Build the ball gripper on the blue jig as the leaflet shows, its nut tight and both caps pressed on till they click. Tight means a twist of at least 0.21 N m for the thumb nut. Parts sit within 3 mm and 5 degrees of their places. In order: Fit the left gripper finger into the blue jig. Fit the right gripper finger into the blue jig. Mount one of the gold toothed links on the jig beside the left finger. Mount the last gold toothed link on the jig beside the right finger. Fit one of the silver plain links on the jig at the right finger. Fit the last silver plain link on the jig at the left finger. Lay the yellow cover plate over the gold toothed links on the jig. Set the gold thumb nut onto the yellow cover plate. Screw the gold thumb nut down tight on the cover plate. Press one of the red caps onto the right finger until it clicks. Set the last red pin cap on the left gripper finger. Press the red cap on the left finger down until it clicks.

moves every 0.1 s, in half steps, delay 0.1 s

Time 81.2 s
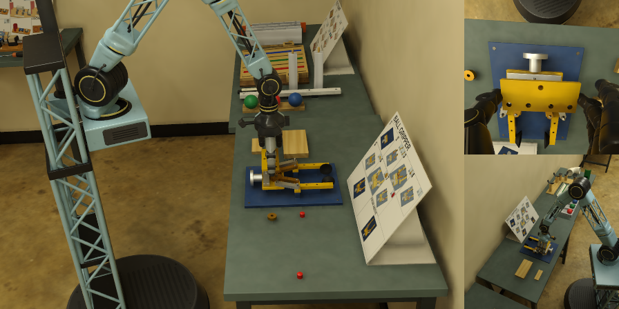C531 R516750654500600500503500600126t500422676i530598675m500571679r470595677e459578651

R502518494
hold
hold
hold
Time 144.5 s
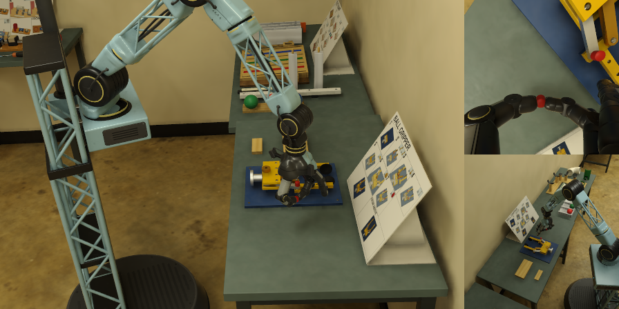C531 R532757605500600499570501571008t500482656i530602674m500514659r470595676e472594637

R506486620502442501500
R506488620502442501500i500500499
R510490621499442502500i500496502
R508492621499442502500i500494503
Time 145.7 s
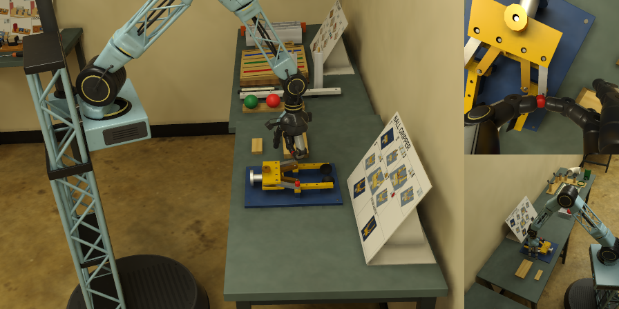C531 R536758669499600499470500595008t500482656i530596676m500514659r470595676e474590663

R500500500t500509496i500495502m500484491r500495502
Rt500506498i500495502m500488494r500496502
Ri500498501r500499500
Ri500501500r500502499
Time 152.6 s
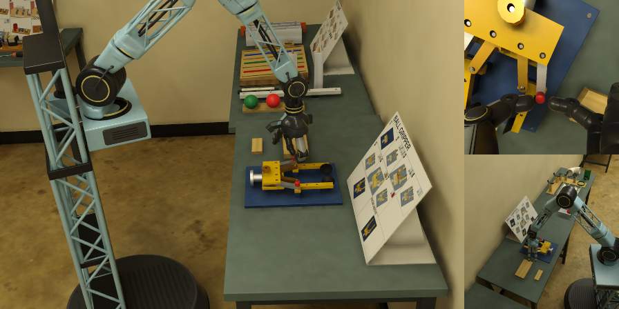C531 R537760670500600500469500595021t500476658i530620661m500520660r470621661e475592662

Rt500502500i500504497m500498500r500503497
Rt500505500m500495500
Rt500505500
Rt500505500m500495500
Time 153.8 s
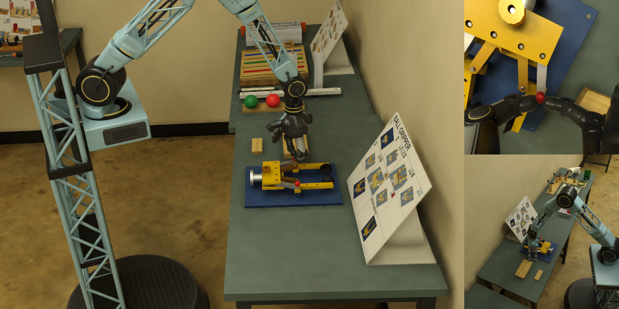C531 R537760670500600500469500595008t500481658i530621660m500512660r470617664e475592662

Ri500493505r500496503
Rr500496502
Ri500501499r500496502
hold
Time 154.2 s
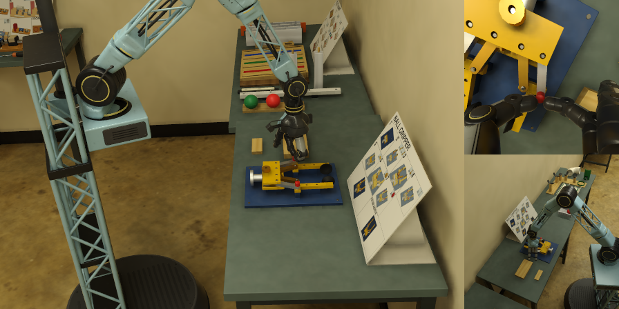C531 R537760670500600500469500595007t500482659i530606671m500513660r470610669e475592662

Ri500502498r500494504
R500502500r500492505
R500508500
R500512500r500498501
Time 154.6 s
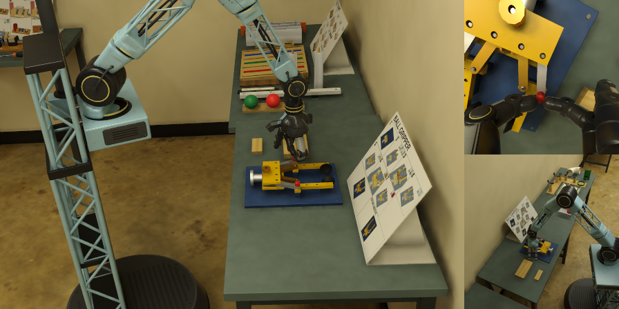C531 R537760670500600500469500595007t500482659i530602674m500513660r470604672e475592662

R500518500m500472481r500499500
R500522500
R500522500r500498501
Rr500497501
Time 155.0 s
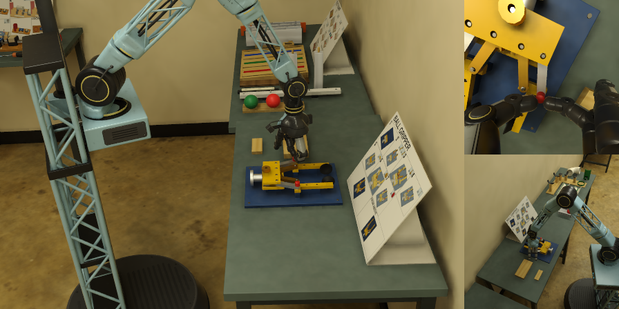C531 R537760670501600500469500595008t500482659i530602674m500513660r470600674e476592662

R500514500
R500506500
R500498500r500497501
R500492500
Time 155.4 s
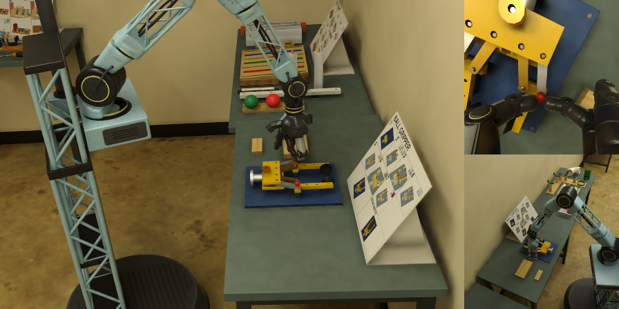C531 R537760670500600500469500595008t500482659i530602674m500513660r470597675e475592662

R500492500
R500494500
Rm500472479
hold
Rt500515491i500505497m500477485
R500496500t500505497i500502499m500492496
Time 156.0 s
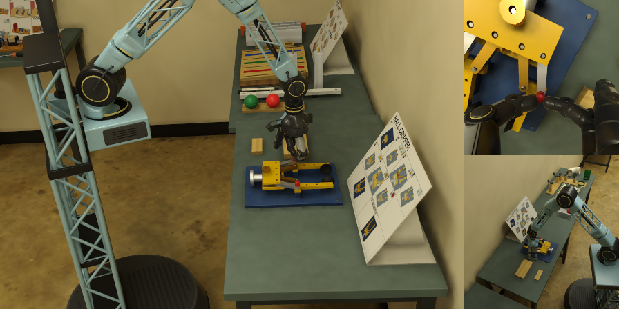C531 R537759670500600500469500595007t500482659i530602674m500513661r470595676e475592662

R500498500t500499500i500501500m500500501
R500502500m500501500
R500500500t500498500
R500484500t500498500i500499501m500502499
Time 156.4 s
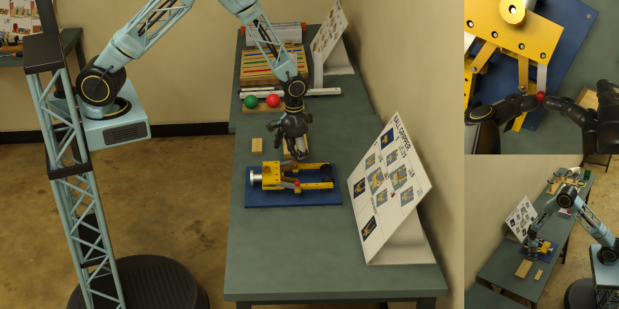C531 R537759670500600500469500595008t500482659i530602674m500513662r470595676e475592662

R497464501i500503498m500502499r500505497
R491446501t500497499i500510494m500505499r500513493
R485438501t500494499i500513491m500508499r500517491
R472428501t500492499i500518487m500510500r500516490
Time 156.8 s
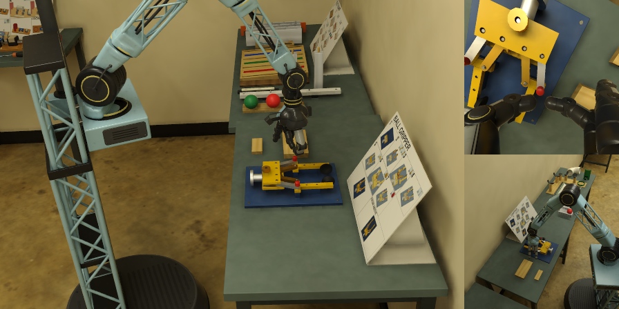C531 R536751670501600500469500595014t500479659i530605672m500516661r470603672e471587662

R461422502t500490499i500512490m500511500r500514490
R458422500t500489501i500506495m500511500r500513490
R461428502t500488502i500505496m500511501r500509493e434452507
R470444500t500488508i500505496m500511506r500506496e449464508
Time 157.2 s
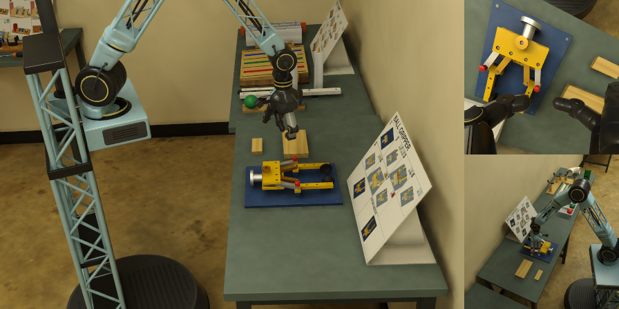C531 R528734670501600500469500595037t500469658i530615665m500529660r470621660e457575661

R478460501t500490509i500506495m500510509
R489480501t500495506i500505496m500507507
Rt500498502i500505496m500503503
Rt500499501
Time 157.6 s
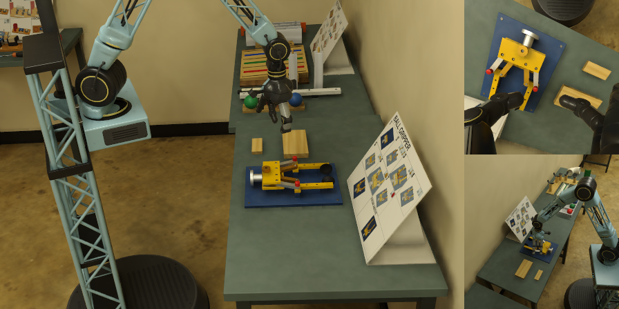C531 R524727670501600500469500595059t500458667i530621660m500541669r470624657e449569662

hold
Rt500500499i500502498
hold
hold
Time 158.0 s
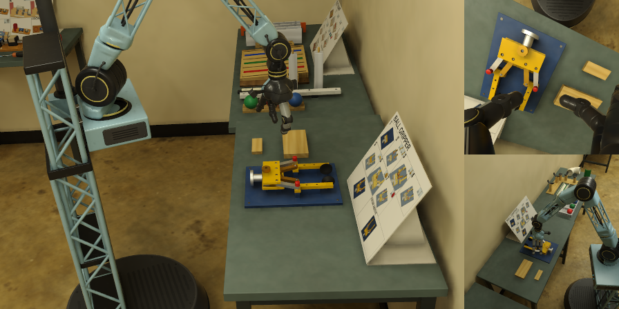C531 R524727670500600500469500595060t500457668i530623659m500541669r470624657e449569662

Ri500503497
hold
hold
hold
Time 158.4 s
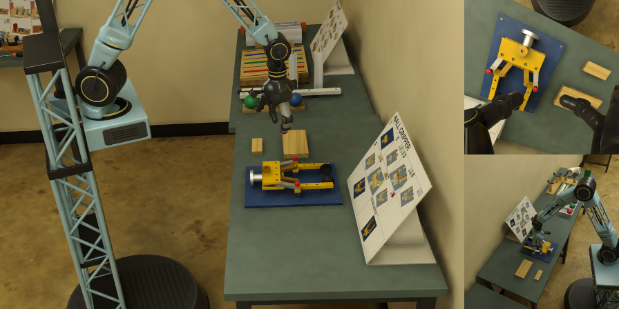C531 R524727670500600500469500595059t500458666i530622659m500541669r470624657e449569662

hold
hold
hold
hold
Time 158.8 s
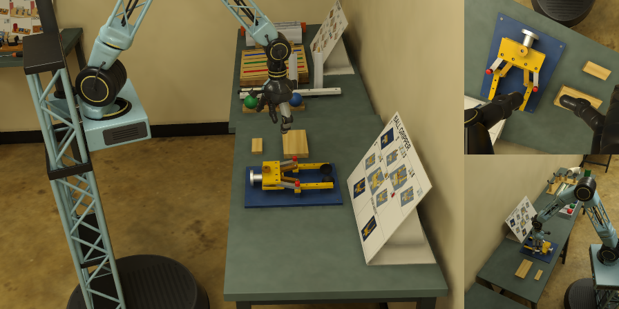C531 R524727670500600500469500595059t500458666i530622659m500541669r470624657e449569662

done
